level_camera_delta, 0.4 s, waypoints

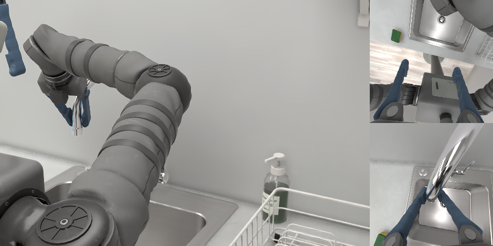R -252 435 1275, 12 82 56, 98 0 -20, 19. L -357 234 978, 0 100 0, 92 0 -38, 124. Camera 677, 1 33 94, 100 -2 0

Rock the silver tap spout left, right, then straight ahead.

R548500448499494500499 L500500499
